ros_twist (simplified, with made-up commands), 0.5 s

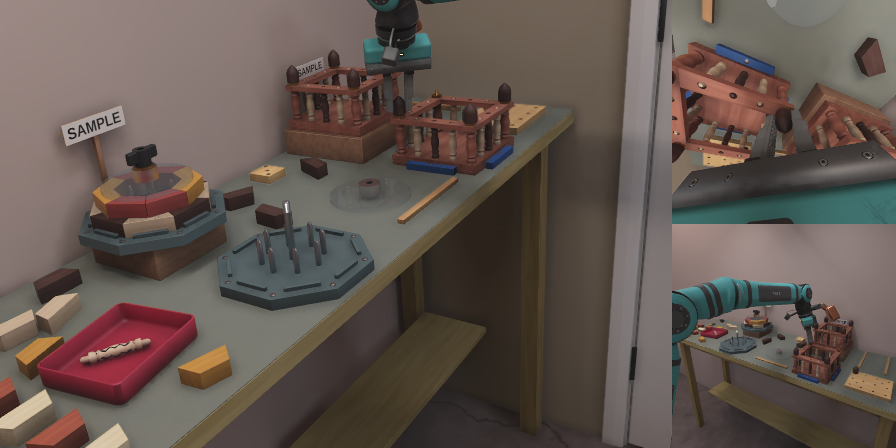R 825 74 973, 19 -15 -97, 60 80 0, 22. Camera -127 950 1324, 73 -55 -41, -63 -77 -9

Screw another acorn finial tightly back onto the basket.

twist: {linear: {x: 0.002, y: 0.001, z: 0.000}, angular: {x: 0.00, y: -0.01, z: -2.05}}
gripper: {position: 0.000}
